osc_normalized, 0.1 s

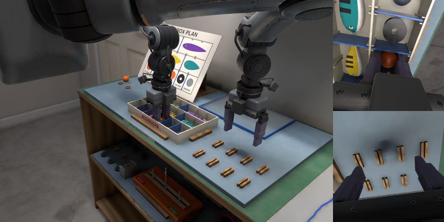R 447 -297 97, 0 0 -100, 1 -100 0, 93. L 373 -12 43, 0 0 -100, -100 0 0, 28. Base. Camera -153 -692 510, 56 70 -45, 78 -62 1

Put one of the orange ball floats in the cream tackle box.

[0.000, 0.000, 0.000, 0.000, 0.000, 0.000, -0.97, 0.001, 0.002, -0.005, 0.000, 0.000, 0.000, 0.07, 0.000, 0.000, 0.000]
